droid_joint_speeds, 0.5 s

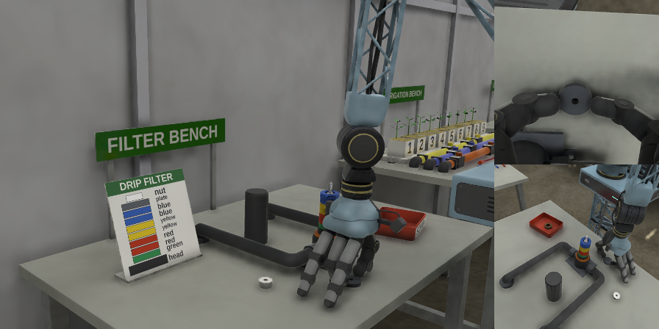R joints -49 34 -1 141 5 5 -50, 329 299 9, 0 0 -100, -5 100 0, 34, tips 0 -31 158, 30 117 163, 0 26 160, -30 117 163. Torso joints 510. Camera -202 1107 448, 70 -68 -21, -69 -72 1

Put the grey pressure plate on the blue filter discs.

[-0.01, -0.16, -0.03, 0.02, -0.02, 0.15, 0.01, 0.88, 0.000, 0.003, -0.001, 0.000, -0.024, 0.016, 0.000, 0.000, 0.000, 0.000, -0.025, 0.017, 0.000]
